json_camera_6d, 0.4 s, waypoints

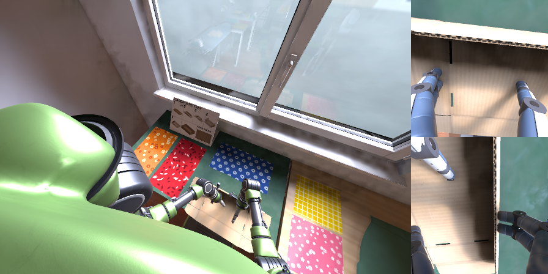R 212 435 882, 1 54 84, 45 -75 47, 122, tips 0 -104 126, 12 35 131, -12 35 131. L 55 420 917, 0 56 83, 89 38 -26, 126, tips 0 76 146, 12 -74 147, -12 -74 147. Base. Camera 1010, 0 -56 -83
{"right": {"position": [0.212, 0.435, 0.882], "rotation": [-0.891, -0.376, 0.254, 0.454, -0.755, 0.474], "gripper": 0.122, "thumb": [0.000, -0.104, 0.126], "index": [0.012, 0.035, 0.131], "middle": [-0.012, 0.035, 0.131]}, "left": {"position": [0.055, 0.420, 0.917], "rotation": [0.459, -0.738, 0.495, 0.889, 0.381, -0.255], "gripper": 0.126, "thumb": [0.000, 0.076, 0.146], "index": [0.012, -0.074, 0.147], "middle": [-0.012, -0.074, 0.147]}, "base": [0.000, 0.000, 0.000]}

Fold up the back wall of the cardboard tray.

{"right": {"position": [0.204, 0.458, 0.881], "rotation": [-0.892, -0.374, 0.253, 0.452, -0.720, 0.527], "gripper": 0.107, "thumb": [0.000, -0.104, 0.126], "index": [0.012, 0.031, 0.130], "middle": [-0.012, 0.031, 0.131]}, "left": {"position": [0.053, 0.425, 0.925], "rotation": [0.455, -0.737, 0.500, 0.891, 0.383, -0.245], "gripper": 0.118, "thumb": [0.000, 0.065, 0.150], "index": [0.012, -0.065, 0.150], "middle": [-0.012, -0.062, 0.150]}, "base": [0.000, 0.000, 0.000]}
